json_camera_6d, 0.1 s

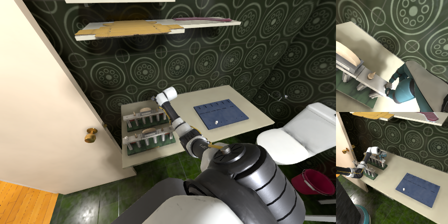R -32 -43 885, 0 69 72, -29 -69 66, 7, tips 16 32 124, 15 61 125, 7 45 63, -10 43 56, -22 42 51. Base. Head -38 46. Camera 764, 0 -69 -72
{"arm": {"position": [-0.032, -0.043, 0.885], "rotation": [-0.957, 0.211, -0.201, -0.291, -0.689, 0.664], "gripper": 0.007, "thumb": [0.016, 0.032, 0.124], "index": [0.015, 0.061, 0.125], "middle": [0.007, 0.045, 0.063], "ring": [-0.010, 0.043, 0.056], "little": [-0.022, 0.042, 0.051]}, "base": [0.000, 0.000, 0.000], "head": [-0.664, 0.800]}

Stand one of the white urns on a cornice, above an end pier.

{"arm": {"position": [-0.032, -0.044, 0.884], "rotation": [-0.957, 0.211, -0.201, -0.291, -0.688, 0.665], "gripper": 0.012, "thumb": [0.016, 0.028, 0.124], "index": [0.015, 0.065, 0.125], "middle": [0.007, 0.045, 0.063], "ring": [-0.010, 0.042, 0.056], "little": [-0.021, 0.042, 0.051]}, "base": [0.000, 0.000, 0.000], "head": [-0.664, 0.800]}
